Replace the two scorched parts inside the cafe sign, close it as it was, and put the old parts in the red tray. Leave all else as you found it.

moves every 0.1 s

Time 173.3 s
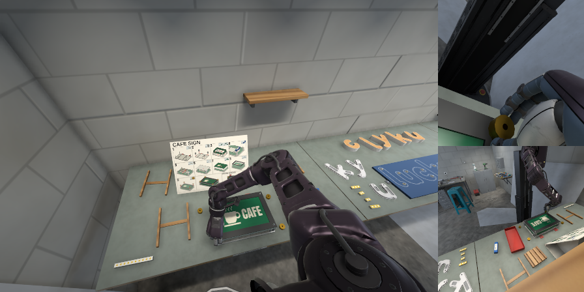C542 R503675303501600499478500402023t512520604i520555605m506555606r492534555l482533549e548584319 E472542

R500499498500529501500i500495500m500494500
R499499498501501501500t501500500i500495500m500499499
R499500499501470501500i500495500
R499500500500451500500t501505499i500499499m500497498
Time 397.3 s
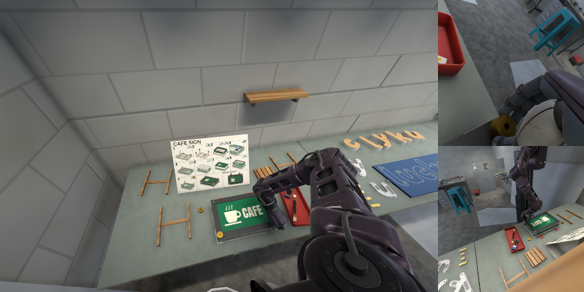C542 R565675317500600500567500426019t512523604i520554605m505554605r492535548l482534544e575576312 E472542

R499499498500560500500
R499499498500559500500
R499499498500559500500
R499499498501560500500
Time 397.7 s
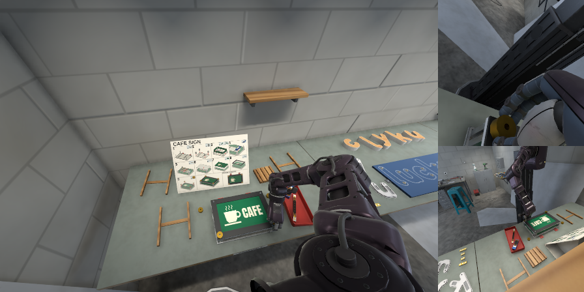C542 R565675317500600500476500403019t511522604i520554605m505554605r492535548l482534543e581577307 E472542

R499499498501559500500t503512497r499501499l500501499
R499499498500560501500
R499500498500560501500e523489480
R498499498500561500500
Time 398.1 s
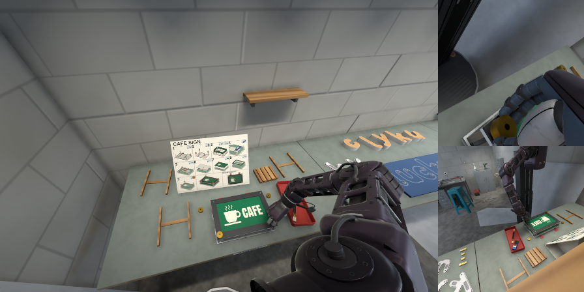C542 R565675317500600500410500457019t511522604i520554605m505554605r491536547l482535543e591574299 E472542

R498499498500559500500t504513497m500496499r500501500
R498499499501557501500
R498499499501550501500
R499499498500541500500
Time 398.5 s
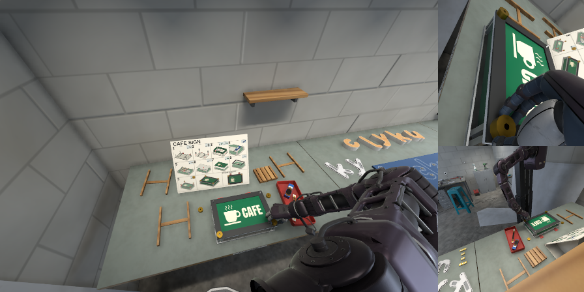C542 R565675318499600501405499532019t512523604i520554605m505554605r491536547l482535543e598570291 E472542

R499500498499532500500
R498500498500525500500
R498499498500522500500
R498499498500521500500
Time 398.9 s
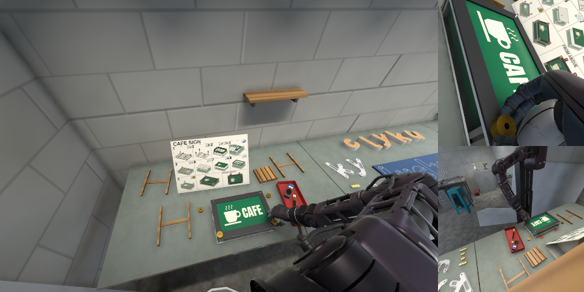C542 R565675317500600500424500564019t512523604i520555605m505555605r491536547l482535543e601569287 E472542

R498499498500522500500
R497499499500526500500
R497499499500531500500
R497499500500542500500t504511497i498493498
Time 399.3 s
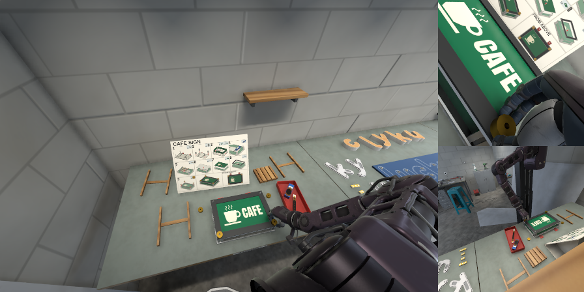C542 R565675317499600500456499590019t512523604i520555605m505555605r491536547l482535543e602570286 E472542

R498500499500548500500t503508498i499495499m500496499
R499500498499537499500t501503500i500499500m500499500
R499500498499514499500t499499500i500501500m500502500
R498500500500481500500t499496500i500503500m500503500
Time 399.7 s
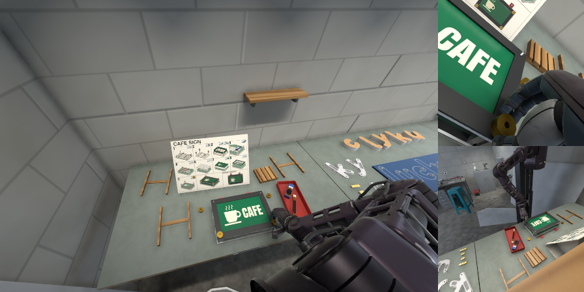C542 R565675317500600499495501600021t512523605i521556606m505556606r491536547l482535543e601574286 E472542

R498499500501457501500m500503500
R499499499501456500500
R499500499500463500500
R498499500499470500500t501500500r500500503l500499501
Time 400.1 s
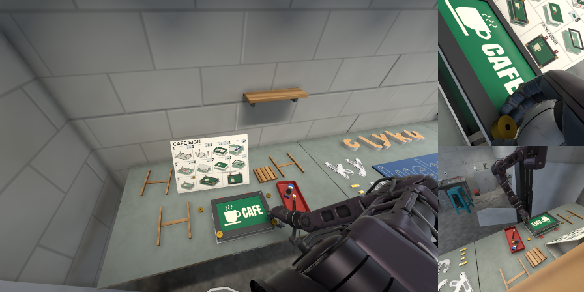C542 R565675317499600501436499577027t511520604i520559606m505559606r491536547l482535543e602570286 E472542

R499500499499475499500r500498505l501498505
R499500499500479500500r500497505l500499503
R498499500501479500500m500500499r500498504l501499505
R498499499500477500500r500501503
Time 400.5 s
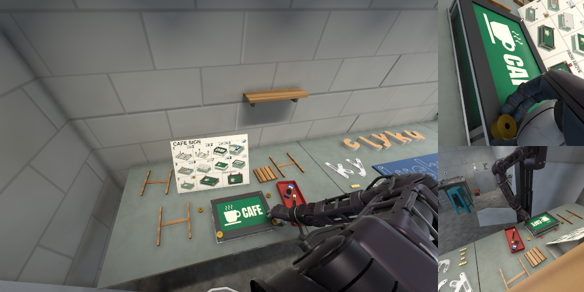C542 R565675317500600501418500557027t512520604i520559606m505559606r491534552l482533546e601570287 E472542

R498499499500473500500r500501503l501499503
R497500498499469500500r500500502
R498500498499460500500l500500501e488505516
R499500498500452500500
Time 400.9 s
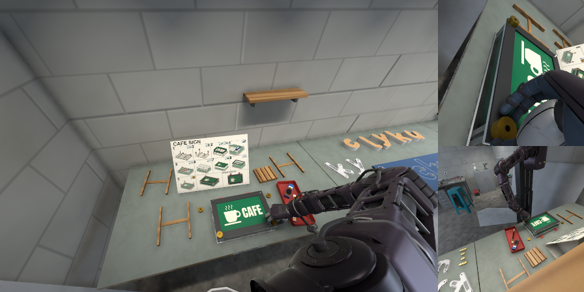C542 R565675317499600501400499505027t512519604i520559606m505559605r491534555l482533550e598571292 E472542

R499500499500445499500
R499500499499441499500
R499499499499439499500e474511524
R499499499500438500500
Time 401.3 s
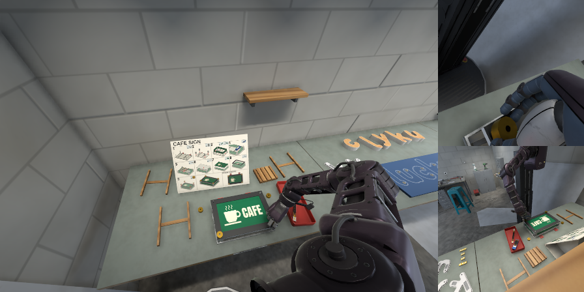C542 R565675317500600500431500428027t512519604i520559606m505559605r491534555l482533550e589575300 E472542

R498499500500439500500
R498500499499439500500e474504520
R498500499499438500500
R498500499500438500500
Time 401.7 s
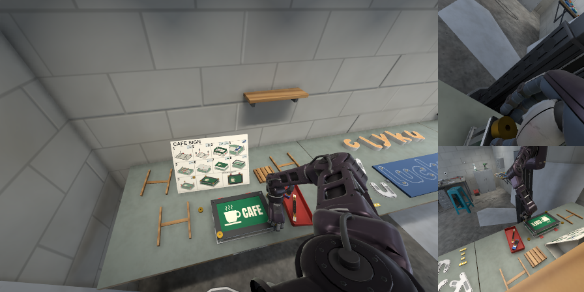C542 R566675317500600500512500401027t512519604i520559606m505559605r491534555l482533550e580576308 E472542

R497500498500439500500
R497500498499438500500t500505500i499494500m500496500
R498500498499438500500e490495508
R498500498500441500500t500501500i500493499m500496500
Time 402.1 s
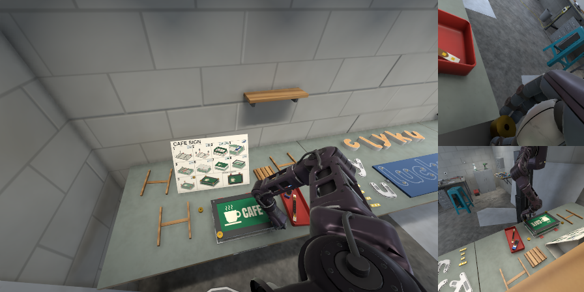C542 R565675317500600500585500447022t513521605i520555606m505556605r491534555l482533550e575575312 E472542

R498499498500457500500i500498499m500496500
R498499498500476500500t500499499m500496500
R499500499500490500500t500502499i499498499m501500500
Rt500507499i499495499m500500499
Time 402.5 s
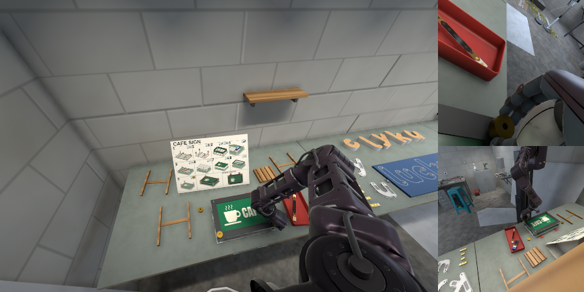C542 R565675317500600500597500477022t513520604i520555605m505554605r491534555l482533550e574575313 E472542

Rt501511498i499493498m500498498r500500497l500500498
Rt501509499i499494499m500496499l501500498
R499500499500503500500i499493499m500496499
R500500499500522500500r500500498l501500498
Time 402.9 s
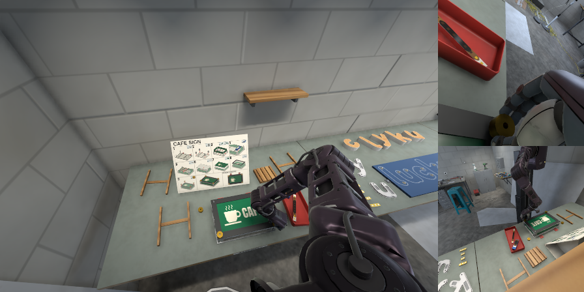C542 R565675317500600500597500476020t512522604i520555606m505554605r492534553l483533548e574575313 E472542

R500500499500545500500t501508498i499493498r500500498
R499500499500557500500r500500498l500500498
R499500499500560500500t502510497r500500498l500500498
R499500499500560500500t503512497r500500498e509502493
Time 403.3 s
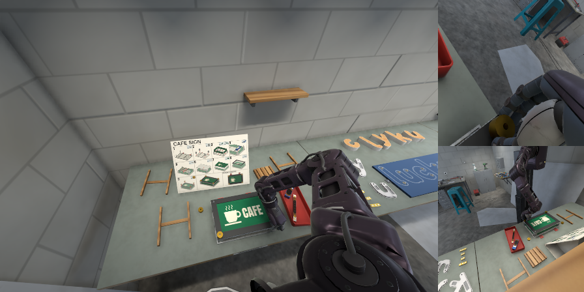C542 R565675317500600500555500416020t511521604i520554606m505553605r492534551l482533546e576576311 E472542

R499500499500559500500t503513497i499493498m500496499r500500498l500501498
R500500499500559500500r500501498
R500500498500560501500
R500500498500560501500t504512497l500501499
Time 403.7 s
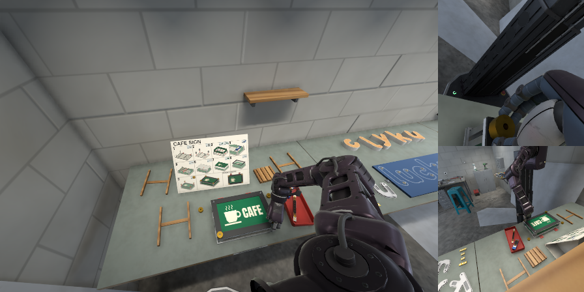C542 R565675317500600500460500408019t511522604i520554605m505553605r492535548l482534544e583577306 E472542

R500500498500560500500
R500500498500559500500
R500500498500560500500t504513497r500501499
R499500497500560500500
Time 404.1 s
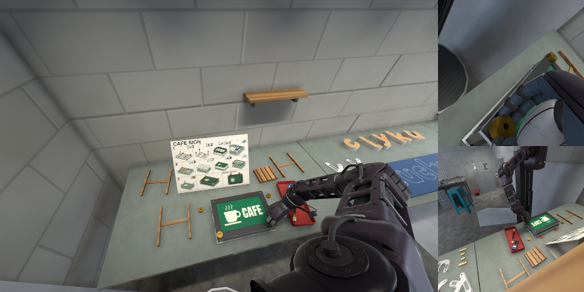C542 R565675317500600500404500472019t512522604i520554605m505553605r492535548l482535543e593574298 E472542

R499499497500558500500
R499499497500549500500
R499500497500540500500
R499500498500532500500
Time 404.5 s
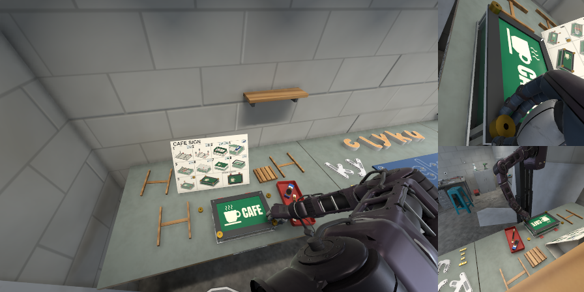C542 R565675318500600500406500533019t512522604i520554606m505554605r492536547l482535543e599570290 E472542

R499500497500527500500
R499500497500524500500
R498500497500522500500
R498500497500521500500t504512497i498492498m500495498
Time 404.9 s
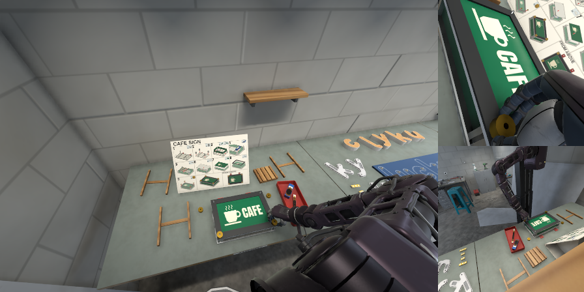C542 R565675317500600500426500568019t512522604i520554606m505554605r492536547l482535543e602570286 E472542

R498500498500524500500
R497499498500528500500
R497499498500537500500
R498500498500545500500t503510498i499493498m500496499e496510502
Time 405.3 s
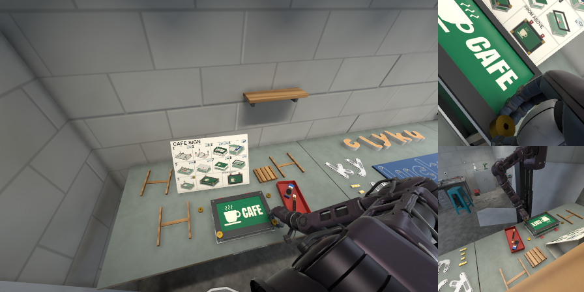C542 R565675317499600500465499594019t513522604i520554606m505554605r492536547l482535543e602571285 E472542

R498500497499538499500t501504499i500497499m500498499
R498500497499522499500t500499500i500501500m500501500
R498500499500492500500t500497500i500503500m500503500
R497500500501462501500t500495500i499503500m500503500
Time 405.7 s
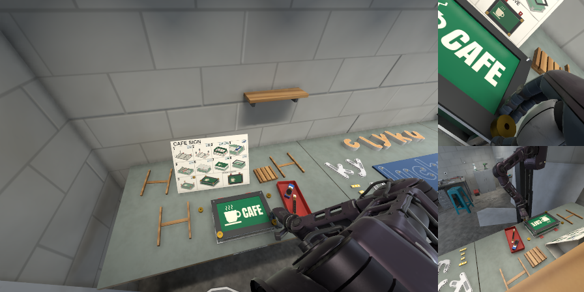C542 R565675317500600500477499597024t513520604i520557606m505557606r492536547l482535543e601573286 E472542

R498500499500454500500
R499500498500461499500i500502500
R499499499500470500500t500501500i500502500m500501500r500500502l500500501
R499499499500475500500r500499503l500499505
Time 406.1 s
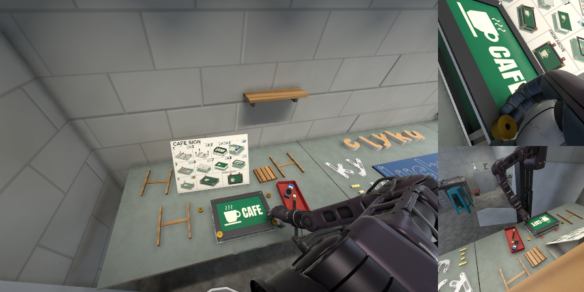C542 R565675317500600500430499572028t513518604i520559606m505559606r492535548l482535544e602570286 E472542

R499499499500478500500i500500499r500497504
R498500499500479500500r500499505l500499502
R498500499500479500500l500500501
R497499499500475500500r500501503l500500501
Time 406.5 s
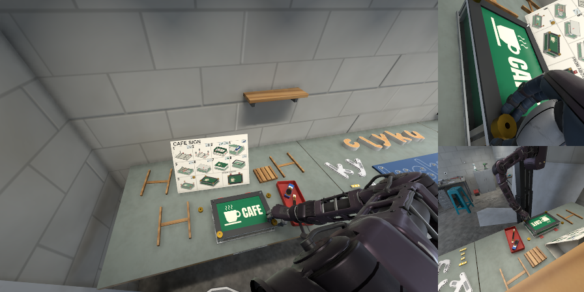C542 R565675317500600501411499546027t513519604i520559605m505559606r492534553l482533547e601570288 E472542

R498499499499472500500r500500502
R498500498499465500500r500500502l501499502
R499500498500455500500l501499502
R499500498500448499500
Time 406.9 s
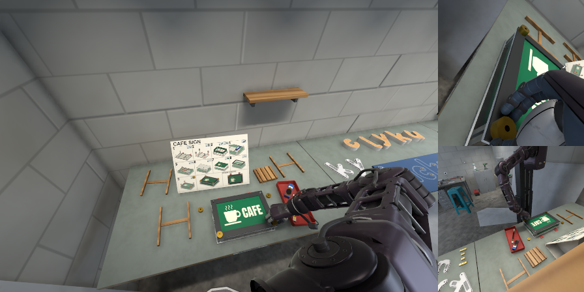C542 R565675317499600501400499501027t513519604i520559605m505559606r492534555l482533549e597572293 E472542

R500500499500443499500e478512523
R499500499500440499500
R498499500500439499500
R499500499499438499500
